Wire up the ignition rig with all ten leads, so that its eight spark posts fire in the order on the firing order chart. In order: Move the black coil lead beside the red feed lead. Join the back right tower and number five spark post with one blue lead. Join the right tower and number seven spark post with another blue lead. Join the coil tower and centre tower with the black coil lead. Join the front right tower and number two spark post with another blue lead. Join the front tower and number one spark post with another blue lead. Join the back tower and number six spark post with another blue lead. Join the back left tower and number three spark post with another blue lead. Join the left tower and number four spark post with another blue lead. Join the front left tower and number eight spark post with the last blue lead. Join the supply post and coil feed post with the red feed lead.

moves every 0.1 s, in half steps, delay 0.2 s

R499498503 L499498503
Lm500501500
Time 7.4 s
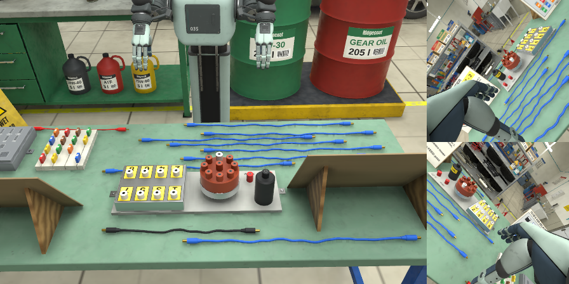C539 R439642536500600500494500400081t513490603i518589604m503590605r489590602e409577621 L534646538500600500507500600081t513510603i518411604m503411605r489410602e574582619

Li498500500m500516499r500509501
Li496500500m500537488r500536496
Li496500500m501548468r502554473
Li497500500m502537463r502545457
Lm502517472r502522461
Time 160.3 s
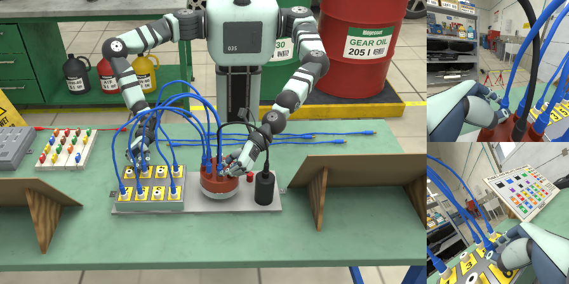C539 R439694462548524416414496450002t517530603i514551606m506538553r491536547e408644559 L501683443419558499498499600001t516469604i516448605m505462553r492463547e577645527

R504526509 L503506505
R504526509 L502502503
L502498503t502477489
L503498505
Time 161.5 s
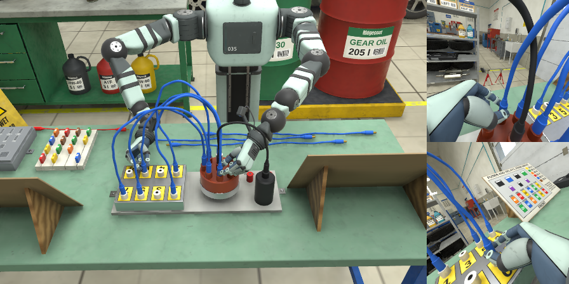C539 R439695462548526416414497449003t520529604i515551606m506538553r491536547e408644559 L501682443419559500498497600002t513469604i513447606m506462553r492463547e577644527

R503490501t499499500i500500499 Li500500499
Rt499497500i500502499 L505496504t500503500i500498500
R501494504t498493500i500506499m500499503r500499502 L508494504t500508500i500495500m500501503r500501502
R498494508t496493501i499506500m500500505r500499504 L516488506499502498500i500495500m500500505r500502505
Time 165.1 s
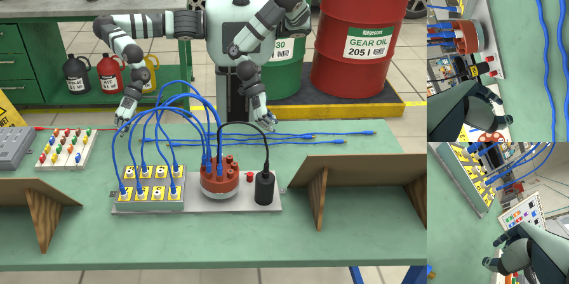C539 R416695509465593490484484403014t513520605i513558606m505536562r491534555e396632586 L548692506571570494528479593014t513479605i513442606m506463562r492466555e556598542

R488502529514490529500 L588552538485472524500
R488502529514490529500 L585550537485474524500
R492504527515492526500 L578546535487476520500
R494502521512494518500e513476472 L561536527491482516500
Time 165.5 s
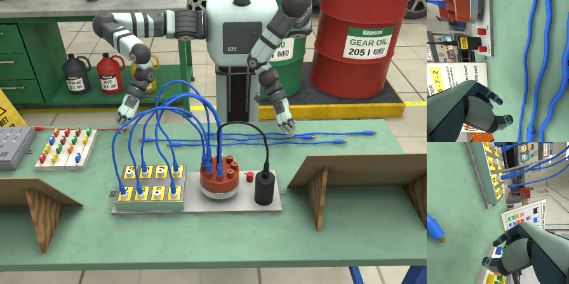C539 R413695514448586497493492401014t513520605i513558606m505536562r491534555e397630582 L565703513560580499514491599014t513479605i513442606m506463562r492466555e560600540

R496500512508496512500e509478484 L541524518493488512500
R498498508e507488488 L519510511
L506502506
R501498502501500502500
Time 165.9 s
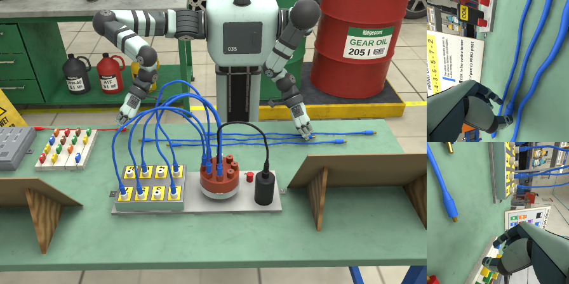C539 R411695518437577501499500400014t513520605i513558606m505536562r491534555e400626578 L578711518550587500501499600014t513479605i513442606m506463562r492466555e566606535

hold
hold
hold
hold
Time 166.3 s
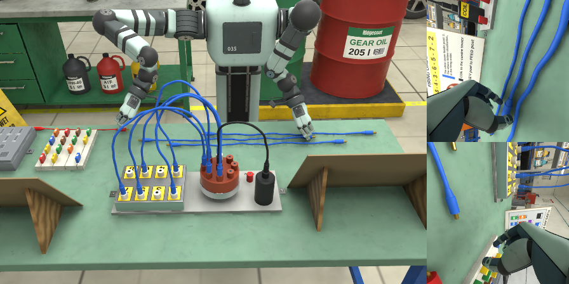C539 R411695519436577502499501400014t513520605i513558606m505536562r491534555e400625576 L578711519549587500501499600014t513479605i513442606m506463562r492466555e566607535

L501500502
hold
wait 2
R502494503 L501496502
R502484503e498488504 L501484502e503488498
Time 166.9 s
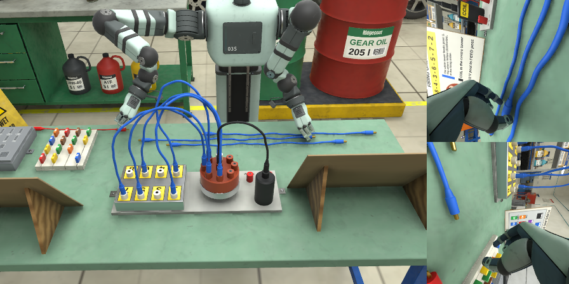C539 R411695519436577502499501400014t513520605i513558606m505536562r491534555e400625576 L578711519550587500501499600014t513479605i513442606m506463562r492466555e566607535

R501468502e498472504 L501468502e503472498
R501454502e500458500 L502456503e502458499
R502444503e501452502 L502448503e502448503
R504444502e501450502 L501446502e503446505
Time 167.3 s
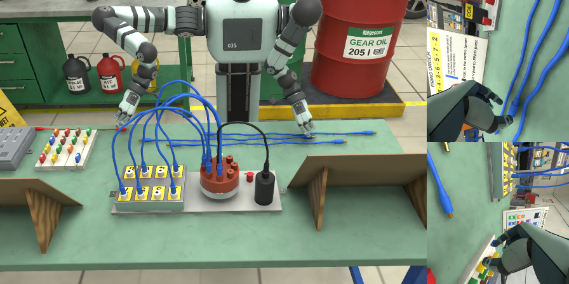C539 R411689519436577502499501400014t513520605i513558606m505536562r491534555e400620577 L578705519550587500501499600014t513479605i513442606m506463562r492466555e567601535

R504454502e500456500 L501454502e503456501
R502456503e500456500 L501456502e502460499
R501454502e500454500 L503456501e502458499
R503456501e502456499 L501458502e499460498
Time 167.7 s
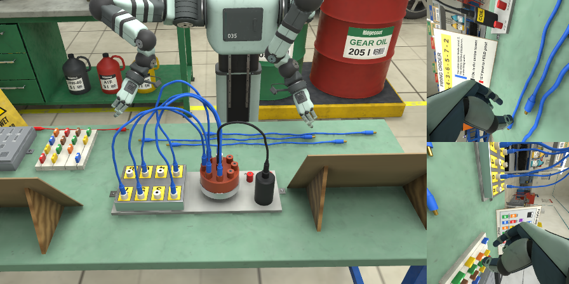C539 R411680519436577502499501400014t513520605i513558606m505536562r491534555e400612577 L578696519550587500501499600014t513479605i513442606m506463562r492466555e567593535

R504466502e501460497 L502466503e497468495
R502480503e501472497 L502480503e497484495
hold
L501500502
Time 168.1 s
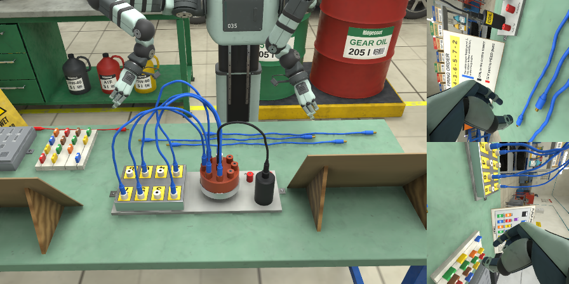C539 R411672519436577502499501400014t513520605i513558606m505536562r491534555e400602577 L578687519550587500501499600014t513479605i513442606m506463562r492466555e566583534

hold
hold
R501496504
R489490509497498499500 L502502503
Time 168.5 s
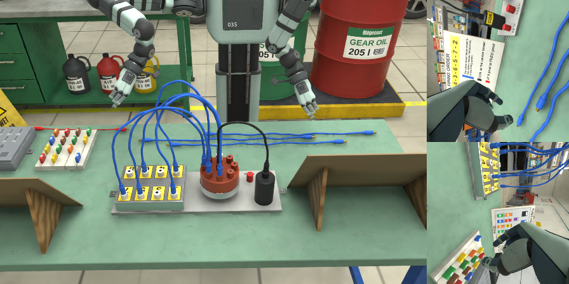C539 R411672519436577502499501400014t513520605i513558606m505536562r491534555e400601577 L578688519550587500501499600014t513479605i513442606m506463562r492466555e566583534

R478486514497494499500 L502506503
R468482524496492498500 L502512503
R462482530495492496500e484628621 L502516503
R486494526493496490500e504608582 L503520505
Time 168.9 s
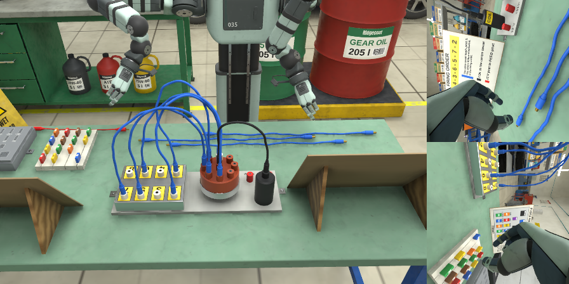C539 R407670520436577499502500400014t513520605i513558606m505536562r491534555e397607585 L578689519550587500501499600014t513479605i513442606m506463562r492466555e566584534

R520508516494502484500e504554531 L505522504
R553522503494506480500e498490487 L507524500497498499500
R571538498494508477500e493436454 L507526500
R567542496496508483500 L503522501500500500500
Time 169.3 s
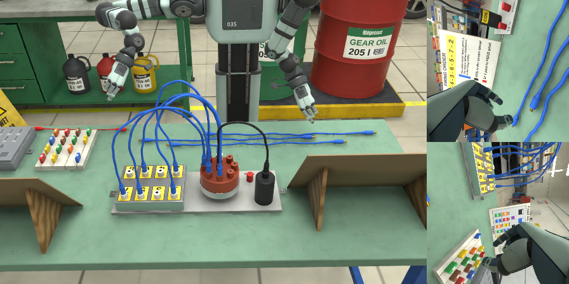C539 R407670524444583494503495400014t513520605i513558606m505536562r491534555e395627603 L579693519550587500500500600014t513479605i513442606m506463562r492466555e565589532

R554542498499504496500 L502516503
R544542497502502503500 L502514503
R542544494504500507500 L502514503
R539546491505500511500 L504512502
